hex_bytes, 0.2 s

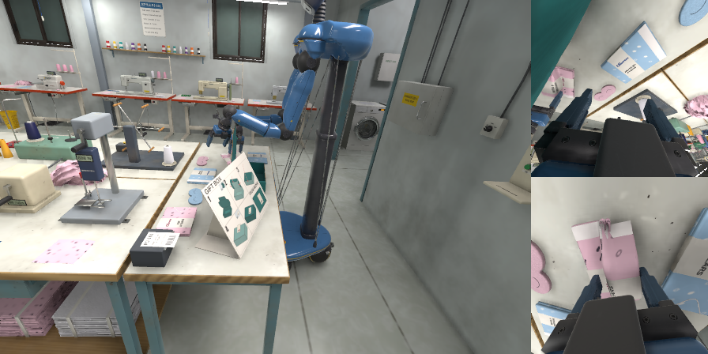R -178 630 1663, -13 99 -6, 89 14 42, 68. L -251 469 1349, -37 89 26, -79 -15 -59, 94. Base. Camera 1487, 3 44 90, 100 -7 0

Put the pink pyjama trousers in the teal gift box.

80280382B800800800463800800800800800800000800800800
